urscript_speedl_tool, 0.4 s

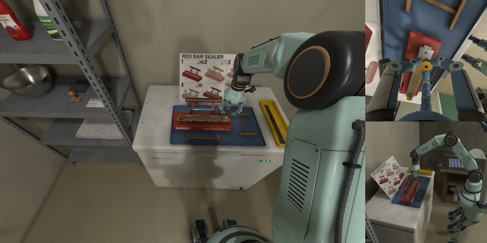R 228 529 480, -1 100 0, -22 0 -98, 21, tips 0 -18 146, 16 9 146, -17 10 146. Base. Head 0 52. Camera 665, 0 79 62, 100 0 0

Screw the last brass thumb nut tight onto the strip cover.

speedl(in_tool([0.005, -0.003, 0.024, 0.00, 0.00, 0.00]), a=5)
rq_move(243)
set_thumb([0.000, 0.000, 0.000])
set_index([0.000, 0.000, 0.000])
set_middle([0.000, 0.000, 0.000])
set_base([0.000, 0.000, 0.000])
set_head([0.00, 0.00])
